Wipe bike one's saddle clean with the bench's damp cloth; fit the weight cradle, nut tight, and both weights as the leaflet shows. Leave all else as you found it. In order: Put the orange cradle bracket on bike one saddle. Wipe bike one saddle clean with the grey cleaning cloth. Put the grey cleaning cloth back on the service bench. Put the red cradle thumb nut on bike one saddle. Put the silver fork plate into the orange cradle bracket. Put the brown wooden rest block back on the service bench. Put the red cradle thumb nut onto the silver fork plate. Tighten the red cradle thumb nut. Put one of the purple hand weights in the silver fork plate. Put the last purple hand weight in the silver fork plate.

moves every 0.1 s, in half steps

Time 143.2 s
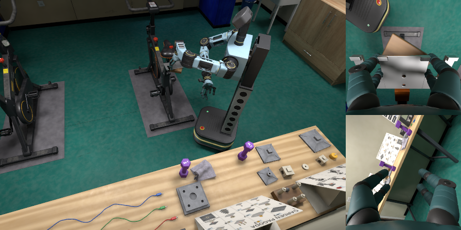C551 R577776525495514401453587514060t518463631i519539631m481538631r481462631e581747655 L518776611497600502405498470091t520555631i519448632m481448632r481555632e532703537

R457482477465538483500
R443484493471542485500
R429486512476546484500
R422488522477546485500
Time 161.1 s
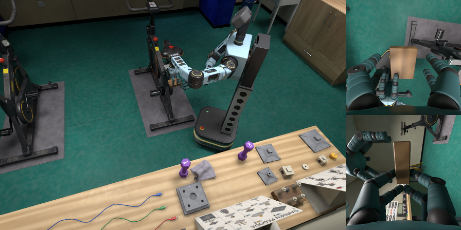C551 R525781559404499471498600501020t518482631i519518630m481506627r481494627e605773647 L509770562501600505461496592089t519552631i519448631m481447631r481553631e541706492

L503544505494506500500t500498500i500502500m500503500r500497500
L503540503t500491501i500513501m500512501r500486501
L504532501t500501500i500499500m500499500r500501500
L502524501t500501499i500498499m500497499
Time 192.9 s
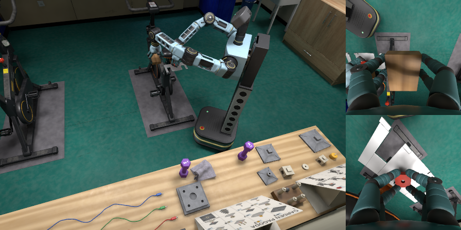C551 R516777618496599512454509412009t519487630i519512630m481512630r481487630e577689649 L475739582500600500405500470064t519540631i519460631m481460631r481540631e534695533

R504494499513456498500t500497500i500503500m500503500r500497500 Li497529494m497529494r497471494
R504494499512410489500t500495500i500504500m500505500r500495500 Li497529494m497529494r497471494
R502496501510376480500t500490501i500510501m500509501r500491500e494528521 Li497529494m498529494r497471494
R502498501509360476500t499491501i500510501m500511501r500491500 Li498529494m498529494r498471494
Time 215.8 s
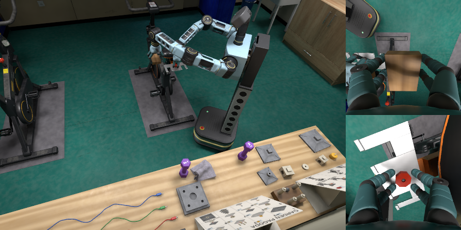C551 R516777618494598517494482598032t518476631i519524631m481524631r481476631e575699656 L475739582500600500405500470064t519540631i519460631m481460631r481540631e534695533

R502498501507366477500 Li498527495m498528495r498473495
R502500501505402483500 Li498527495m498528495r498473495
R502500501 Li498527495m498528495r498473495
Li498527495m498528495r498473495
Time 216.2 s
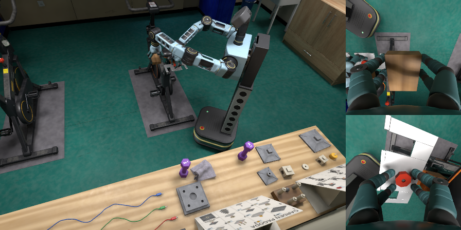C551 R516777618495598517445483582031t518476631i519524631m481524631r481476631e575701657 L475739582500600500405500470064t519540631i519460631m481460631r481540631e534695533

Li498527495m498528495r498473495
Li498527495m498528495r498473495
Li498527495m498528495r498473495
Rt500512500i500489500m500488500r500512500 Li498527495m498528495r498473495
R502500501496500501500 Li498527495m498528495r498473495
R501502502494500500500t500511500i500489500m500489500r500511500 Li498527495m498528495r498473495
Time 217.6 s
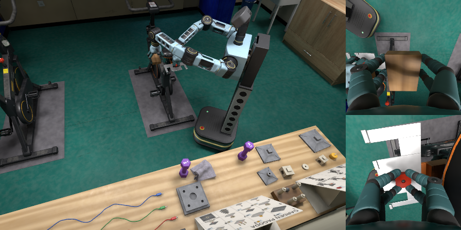C551 R516778618496599512494487599007t519488629i519511629m481512630r481489629e576701658 L475739582500600500405500470064t519540631i519460631m481460631r481540631e534695533

R502500501495630517500 Li498527495m498528495r498473495
R503500503495632517500i500472483r500528484e501486490 Li498527495m498528495r498473495
R504500501494632519500m500469481r500527484 Li498527495m498528495r498473495
R503498503496634520500 Li498527495m498528495r498473495
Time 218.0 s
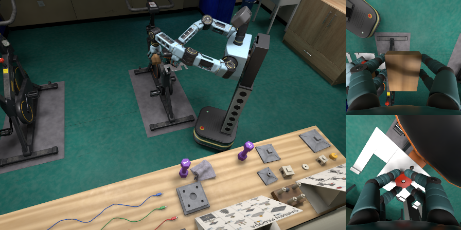C551 R516778618496599512561493579004t519489629i519509629m481511629r481491628e576699656 L475739582500600500405500470064t519540631i519460631m481460631r481540631e534695533

R504498501496634520500t499520490i500472482m500470481r500528483 Li498527495m498528495r498473495
R501498502497634518500 Li498527495m498528495r498473495
R501498502497634518500 Li498527495m498528495r498473495
R501496502496636520500 Li498527495m498528495r498473495
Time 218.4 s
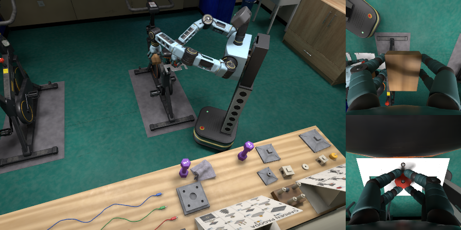C551 R516778618497599512598501520003t520489629i519509629m481510628r481492628e576697655 L475739582500600500405500470064t519540631i519460631m481460631r481540631e534695533

R501496502496638520500 Li498527495m498528495r498473495
R501496502497632518500 Li498527495m498528495r498473495
R501496502497618516500 Li498527495m498528495r498473495
R501496502498606514500e501486484 Li498527495m498528495r498473495
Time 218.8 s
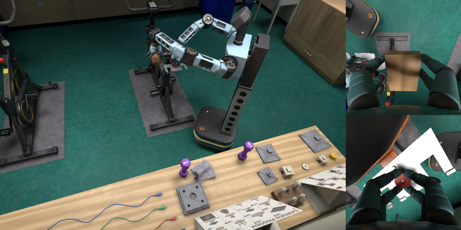C551 R516778618497599512589508455003t520489629i519508628m481509628r481492629e576695654 L475739582500600500405500470064t519540631i519460631m481460631r481540631e534695533

R501496502497598516500 Li498527495m498528495r498473495
R501496504499596516500 Li498527495m498528495r498473495
R501496504499596516500 Li498527495m498528495r498473495
R501496504500584515500 Li498527495m498528495r498473495
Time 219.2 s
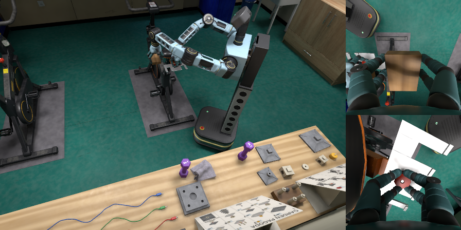C551 R516778618498599512561511422002t520489629i519507628m481509628r481491630e576694652 L475739582500600500405500470064t519540631i519460631m481460631r481540631e534695533

R503496505498562512500 Li498527495m498528495r498473495
R501496504498556512500 Li498527495m498528495r498473495
Li498527495m498528495r498473495
Ri500475484m500473483r500529480 Li498527495m498528495r498473495
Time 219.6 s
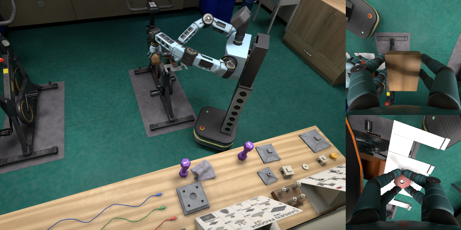C551 R516778618497599511555511417001t520489629i519507627m481508628r481490630e576694653 L475740582500600500405500470064t519540631i519460631m481460631r481540631e534695533

Li498527495m498528495r498473495
R501496504502544509500i500476485m500473484r500529481 Li498527495m498528495r498473495
R500496506502532507500t499512495i500484492m500482491r500520488 Li498527495m498528495r498473495
R499496510503518505500t499498500i500502500m500500499r500502497 Li498527495m498528495r498473495
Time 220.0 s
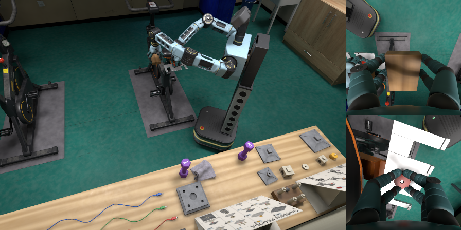C551 R516778618497599511555511417001t520489629i519507627m481508628r481490630e576694653 L475739582500600500405500470064t519540631i519460631m481460631r481540631e534694533

R499496510503508505500t499488502i500516504m500514503r500488501 Li498527495m498528495r498473495
R499496510505506506500t499486502i500518504m500516503r500484501 Li498527495m498528495r498473495
R502496509505512506500t499485502i500521504m500516502r500482501 Li498527495m498528495r498473495
R502498507505522506500t499489501i500518502m500513501r500484501 Li498527495m498528495r498473495
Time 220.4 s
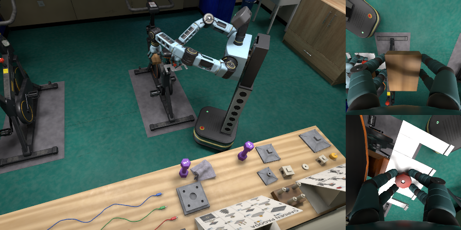C551 R516778618496599512564512424025t519480631i519521631m481522631r481479631e576693653 L476739582500600500404500470064t519540631i519460631m481460631r481540631e534695533

R500498506505522506500t499491500i500506500m500504500r500493500 Li498527495m498528495r498473495
R501496504505514506500t499493500i500499500m500499500r500501500 Li498527495m498528495r498473495
R503496505505508504500t500494500i500496500m500497500 Li498527495m498528495r498473495
R503496505m500497500 Li498527495m498528495r498473495
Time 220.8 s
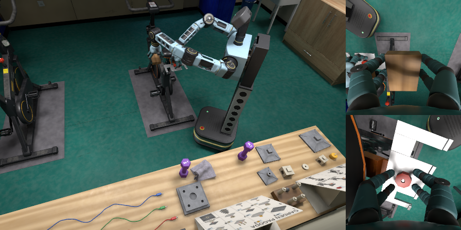C551 R516778618495599515557515420036t518475631i519527631m481526631r481473631e576692651 L475739582500600500405500470064t519540631i519460631m481460631r481540631e534695533

R503496503504502501500i500498500r500502500 Li498527495m498528495r498473495
R503494503504500501500 Li498527495m498528495r498473495
R504486501504500501500t500497500 Li498527495m498528495r498473495
R504476501t500498500 Li498527495m498528495r498473495
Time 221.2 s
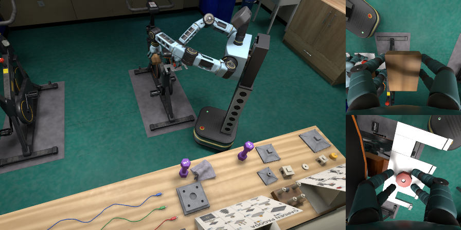C551 R516777618494598518556518419036t518473631i519525631m481524631r481476631e576692650 L475739582500600500405500470064t519540631i519460631m481460631r481540631e534695533

R504462501t500499500 Li498527495m498528495r498473495
R504448499t500503500 Li498527495m498528495r498473495
R507426490t500504500 Li498527495m498528495r498473495
R510410480 Li498527495m498528495r498473495
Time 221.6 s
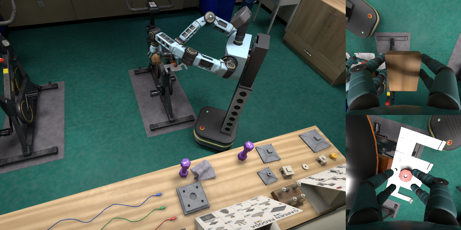C551 R516771619494598519556519419036t518473631i519524631m481524631r481476631e578688650 L475739582500600500405500470064t519540631i519460631m481460631r481540631e534695533

R510404480t500502500 Li498527495m498528495r498473495
R507408492500502500500 L510500501502498501500i498527495m498528495r498473495
R505408525498512499500 L535504500502490501500i498527495m498528495r498473495
R506408562494524498500 L565512499502480501500i498527495m498528495r498473495e500488437
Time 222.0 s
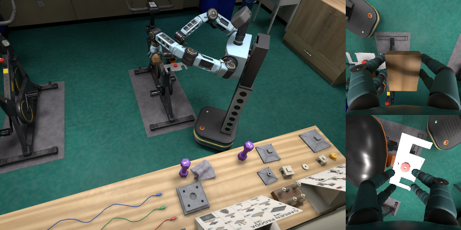C551 R517756616494598519556519419033t518476631i519524631m481524631r481476631e581682650 L476740582500600500405500470064t519540631i519460631m481460631r481540631e534694531

R509414601490538497500 L592516494501472498500i498527495m498528495r498473495e507482421
R514424627488548498500e540472568 L600518495501470498500i498527495m498528495r498473495
R515434644488554498500 L576512496501476498500i498527495m498528495r498473495
R513438650488556498500 L546506499i498527495m498528495r498473495
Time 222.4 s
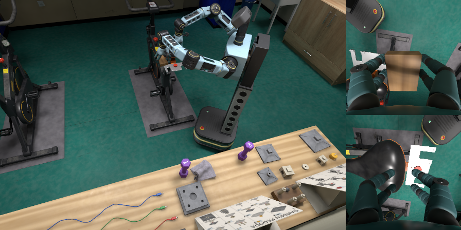C551 R518742634499599513534513407033t518476631i519524631m481524631r481476631e587677661 L490743581499600501411499455064t519540631i519460631m481460631r481540631e535691519

R513440652487556500500 L519502499i498527495m498528495r498473495
R513442652487558500500e535512571 Li498527495m498528495r498473495
R514442653489558503500e532516566 L504498499501500498500i498527495m498528495r498473495
R516442649489556503500 Li498527495m498528495r498473495
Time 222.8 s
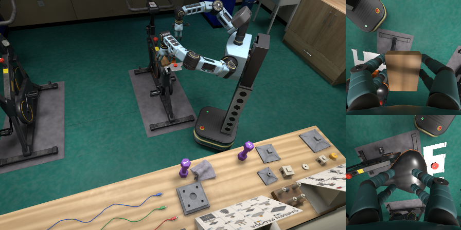C551 R519732658501600505504505400033t518476631i519524631m481524631r481476631e594677673 L492743581500600501412500453064t519540631i519460631m481460631r481540631e536691517

R515448630491550503500 Li498527495m498528495r498473495
R512458604493540502500 L502498499i498527495m498528495r498473495
R509474567496526501500 Li498527495m498528495r498473495
Li498527495m498528495r498473495
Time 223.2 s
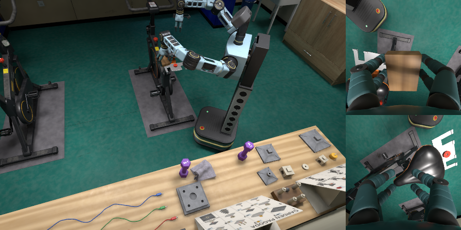C551 R521725677500600500479500402033t518476631i519524631m481524631r481476631e597678678 L492743581500600501412501453064t519540631i519460631m481460631r481540631e536691517

Li498527495m498528495r498473495
R502498501502502501500 Li498527495m498528495r498473495
Li498527495m498528495r498473495
Li498527495m498528495r498473495
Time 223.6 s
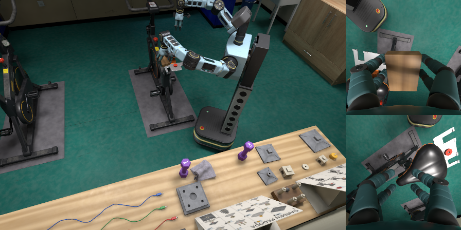C551 R521724678500600500477500403033t518476631i519524631m481524631r481476631e597678678 L492743581500600501412501453064t519540631i519460631m481460631r481540631e536691517

Li498527495m498528495r498473495
Li498527495m498528495r498473495
Li498527495m498528495r498473495
L500498500i498527495m498528495r498473495
Li498527495m498528495r498473495
Li498527495m498528495r498473495
R502500499 Li498527495m498528495r498473495
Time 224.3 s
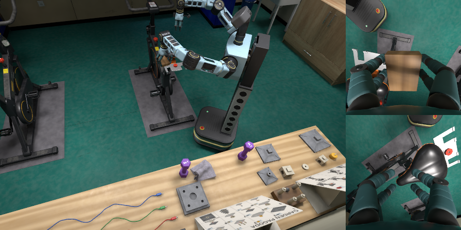C551 R521724678500600500477500403033t518476631i519524631m481524631r481476631e597678678 L492743581500600501412501453064t519540631i519460631m481460631r481540631e536691518

Li498527495m498528495r498473495
Li498527495m498528495r498473495
Li498527495m498528495r498473495
Li498527495m498528495r498473495 B499503502
Li498527495m498528495r498473495 B497512508
Li498527495m498528495r498473495 B495525517
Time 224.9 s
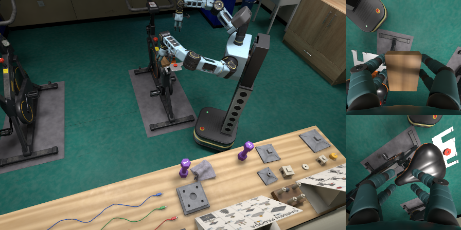C551 R519725675500600499478499402033t518476631i519524631m481524631r481476631e596678676 L492743578500600500412500452064t519540631i519460631m481460631r481540631e536691515

Li498527495m498528495r498473495 B492539525
Li498527495m498528495r498473495 B489550533
Li498527495m498528495r498473495 B486557538
Li498527495m498528495r498473495 B485562541
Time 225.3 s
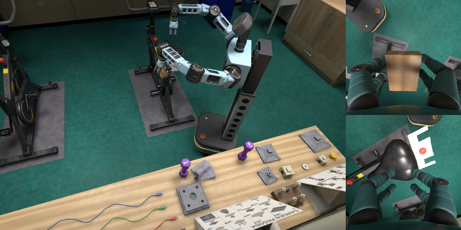C551 R508724640500600500488500401033t518476631i519524631m481524631r481476631e586678653 L489743540500600501418501443064t519540631i519460631m481460631r481540631e540691487

Li498527495m498528495r498473495 B485563542
Li498527495m498528495r498473495 B485561541
L502498501i498527495m498528495r498473495 B486556537
Li498527495m498528495r498473495 B489548531
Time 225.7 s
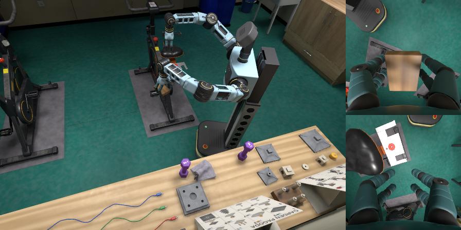C551 R499724600500600501499501400033t518476631i519524631m481524631r481476631e575678621 L492743499500600501424501435064t519540631i519460631m481460631r481540631e548691451

Li498527495m498528495r498473495 B492537524
Li498527495m498528495r498473495 B495524516
R503502511 Li498527495m498528495r498473495 B498510508
Li498527495m498528495r498473495 B502501505
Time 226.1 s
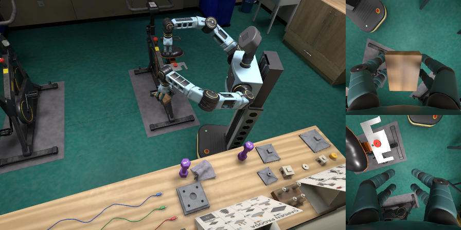C551 R497724586500600501503501400033t518476631i519524631m481524631r481476631e571678606 L495743485500600501427501432064t519540631i519460631m481460631r481540631e553691436

Li498527495m498528495r498473495 B507496508
Li498527495m498528495r498473495 B513495514
Li498527495m498528495r498473495 B519493520
Li498527495m498528495r498473495 B524492526
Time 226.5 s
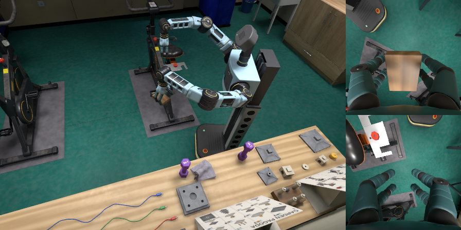C551 R491724584500600500507500400033t518476631i519524631m481524631r481476631e563678606 L491743483500600501430500429064t519540631i519460631m481460631r481540631e552692435

Li498527495m498528495r498473495 B529490532
Li498527495m498528495r498473495 B534489538
Li498527495m498528495r498473495 B538488543
Li498527495m498528495r498473495 B543487547
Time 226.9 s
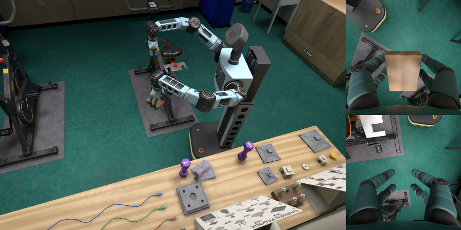C551 R468724572500600500519500402033t518476631i519524631m481524631r481476631e541678603 L482743472500600501439500421064t519540631i519460631m481460631r481540631e548691432

Li498527495m498528495r498473495 B547485551
Li498527495m498528495r498473495 B550484555
Li498527495m498528495r498473495 B553483559
Li498527495m498528495r498473495 B556483562
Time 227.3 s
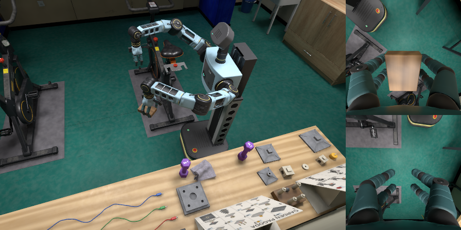C551 R441724552500600500535500406033t518476631i519524631m481524631r481476631e509678595 L470743455500600501452500412064t519540631i519460631m481460631r481540631e543692427

Li498527495m498528495r498473495 B558483564
Li498527495m498528495r498473495 B559482566
Li498527495m498528495r498473495 B561482567
Li498527495m498528495r498473495 B561482567
